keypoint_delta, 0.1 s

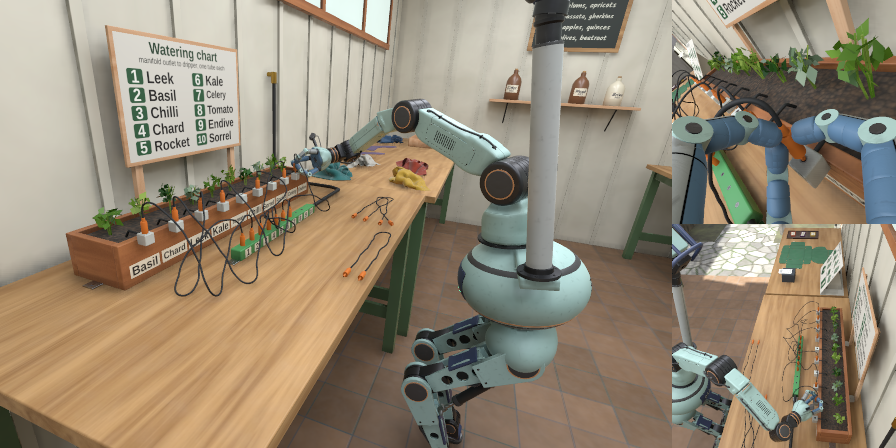R -139 275 1338, -82 16 -55, -16 86 49, 7, tips 0 -10 131, 12 8 133, -10 -1 132. Base. Camera 418, 2 35 94, 100 -6 0

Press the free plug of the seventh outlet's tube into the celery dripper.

R501509500499506504501494497t500504497i489492493m510501494
